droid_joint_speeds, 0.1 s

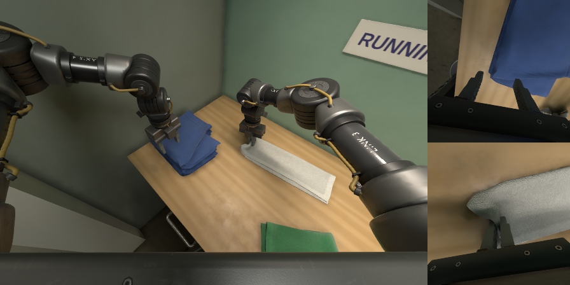R joints 85 4 -119 48 -75 14 -8, 613 -192 878, -10 -15 -98, -57 -80 18, 8. L joints 104 23 -111 107 -71 8 43, 499 172 1011, 0 0 -100, 76 -65 0, 60. Torso joints 804. Base. Head 0 52. Camera 127 1 1494, 62 0 -78, 0 -100 0

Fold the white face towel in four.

[0.25, 0.53, 0.13, 0.99, 0.17, -0.21, 0.42, 0.96, -0.01, 0.01, -0.01, -0.03, 0.01, 0.00, -0.03, 0.46, 0.003, 0.000, 0.000, 0.00, 0.00, 0.00]
